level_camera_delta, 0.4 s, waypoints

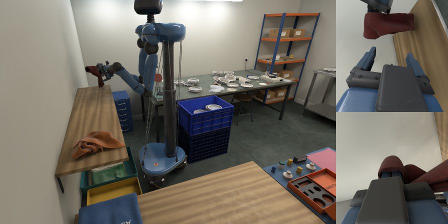R -703 366 1664, -64 -14 -76, 39 79 -47, 8. L -576 393 1553, -78 41 48, 35 91 -21, 87. Base. Camera 1676, -1 44 90, 100 2 0

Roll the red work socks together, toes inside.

R501505500487495481493 L500500500 B500500500
